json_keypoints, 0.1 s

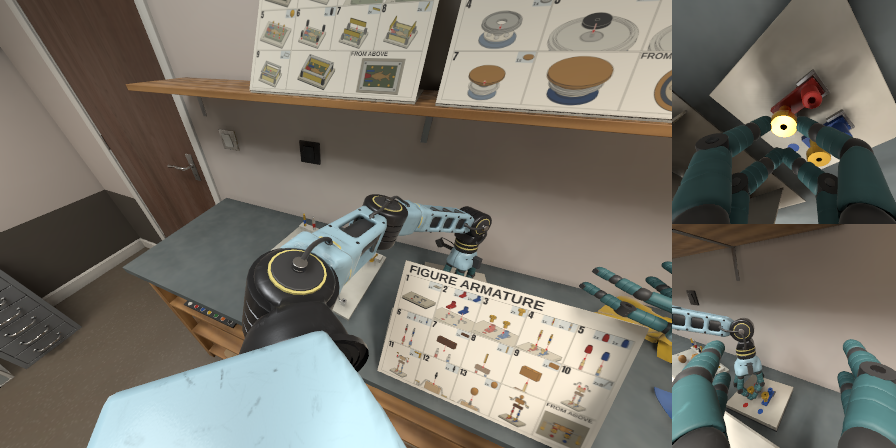R 643 164 337, 21 97 -8, 98 -21 0, 112, tips 19 -66 131, 19 66 131, -19 66 131, -19 -66 131. L 572 386 68, 0 -19 -98, 97 24 -5, 19, tips 19 18 129, 19 -18 131, -19 -6 131, -19 4 131. Base. Head 72 38. Camera 81 84 655, 23 75 -62, 95 -30 0
{"right": {"points": [617.7, 46.8, 347.2, 578.2, 177.5, 337.7, 707.0, 150.1, 337.2], "thumb": [18.6, -66.0, 131.1], "index": [18.6, 65.9, 131.1], "middle": [-18.6, 65.8, 131.2], "ring": [-18.6, -65.9, 131.1]}, "left": {"points": [571.9, 409.3, 186.2, 591.0, 390.6, 67.5, 552.9, 381.2, 69.4], "thumb": [19.1, 17.6, 129.4], "index": [18.6, -17.9, 130.8], "middle": [-18.6, -5.7, 130.6], "ring": [-18.6, 3.9, 130.6]}, "base": [0.0, 0.0, 0.000], "head": [1.264, 0.668]}

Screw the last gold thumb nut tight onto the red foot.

{"right": {"points": [618.2, 46.7, 346.9, 578.7, 177.4, 337.5, 707.5, 150.0, 336.9], "thumb": [18.6, -65.8, 131.2], "index": [18.6, 65.7, 131.2], "middle": [-18.6, 65.7, 131.2], "ring": [-18.6, -65.7, 131.2]}, "left": {"points": [575.9, 406.1, 186.9, 574.2, 381.8, 68.7, 551.7, 390.8, 69.7], "thumb": [18.8, -3.1, 119.8], "index": [18.6, 16.5, 111.1], "middle": [-18.6, 27.1, 107.0], "ring": [-18.6, -28.6, 106.0]}}
